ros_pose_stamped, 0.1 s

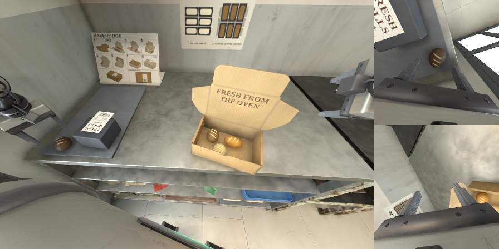R 498 -249 275, 71 -3 -70, -70 2 -71, 80. L 218 600 104, 3 9 -100, -94 33 0, 80. Base. Head 19 49. Camera 114 25 479, 62 21 -75, 32 -95 0
right_pose: {position: {x: 0.4982, y: -0.2490, z: 0.2748}, orientation: {x: -0.641, y: 0.664, z: -0.278, w: 0.266}}
right_gripper: {position: 0.0805}
left_pose: {position: {x: 0.2185, y: 0.6003, z: 0.1044}, orientation: {x: -0.579, y: 0.814, z: 0.027, w: 0.035}}
left_gripper: {position: 0.0802}
base: {forward: 0.0000, left: 0.0000, turn_left: 0.000}
head: {pan: 0.330, tilt: 0.852}

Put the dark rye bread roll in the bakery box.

right_pose: {position: {x: 0.4983, y: -0.2489, z: 0.2747}, orientation: {x: -0.641, y: 0.664, z: -0.278, w: 0.266}}
left_pose: {position: {x: 0.2192, y: 0.6035, z: 0.0974}, orientation: {x: -0.575, y: 0.817, z: 0.027, w: 0.036}}
